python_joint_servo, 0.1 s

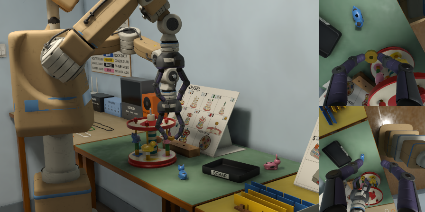R joints 135 6 -119 99 -60 40 5, 370 -110 1111, 0 0 -100, -100 4 0, 37, tips 0 -27 145, 0 27 146. L joints 97 5 -112 77 -70 10 144, 430 115 919, 1 0 -100, -94 33 -1, 23, tips 0 19 145, 0 -21 146. Torso joints 549. Base. Camera -39 -1503 1356, 25 95 -18, 96 -26 -3
right.servo_j([2.365, 0.107, -2.076, 1.726, -1.040, 0.703, 0.081])
right.gripper.move(0.037)
right.move_thumb(0.000, -0.027, 0.145)
right.move_index(0.000, 0.027, 0.146)
left.servo_j([1.697, 0.084, -1.956, 1.341, -1.221, 0.179, 2.508])
left.gripper.move(0.023)
left.move_thumb(0.000, 0.019, 0.145)
left.move_index(0.000, -0.021, 0.146)
torso.move(0.549)
base.move(0.000, 0.000, 0.000)

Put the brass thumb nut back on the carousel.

right.servo_j([2.366, 0.106, -2.075, 1.726, -1.041, 0.703, 0.082])
right.gripper.move(0.038)
right.move_thumb(0.000, -0.027, 0.146)
right.move_index(0.000, 0.028, 0.146)
left.servo_j([1.837, 0.144, -1.953, 1.451, -1.253, 0.287, 2.643])
left.gripper.move(0.008)
left.move_thumb(0.000, 0.008, 0.141)
left.move_index(0.000, -0.004, 0.140)
